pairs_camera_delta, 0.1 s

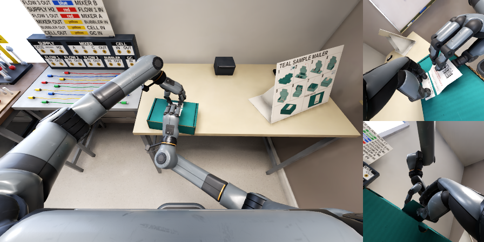R -43 -46 656, 15 -56 81, 6 -82 -58, 17, tips 17 29 123, 25 62 125, 6 63 125, -14 63 121. L -33 -94 716, 3 57 82, -100 -5 7, 26, tips 17 -26 124, 25 -68 124, 6 -68 124, -15 -69 121. Base. Head 0 55. Camera 1483, 0 -57 -82

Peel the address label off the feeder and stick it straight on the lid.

R: position x=+0 y=-1 z=+4 rotation rx=-0.1 ry=+0.0 rz=+0.0 grip=+7 thumb thumb_x=+0 thumb_y=-5 thumb_z=+0 index index_x=+0 index_y=+1 index_z=+0 middle middle_x=+0 middle_y=+1 middle_z=+0 ring ring_x=+0 ring_y=+2 ring_z=+0 | L: position x=-1 y=+2 z=+3 rotation rx=-0.1 ry=+0.2 rz=-0.2 grip=+2 thumb thumb_x=+0 thumb_y=+2 thumb_z=+0 index index_x=+0 index_y=+0 index_z=+0 middle middle_x=+0 middle_y=+0 middle_z=+0 ring ring_x=+0 ring_y=-1 ring_z=+0 | base forward=+0 left=+0 turn_left=+0.0
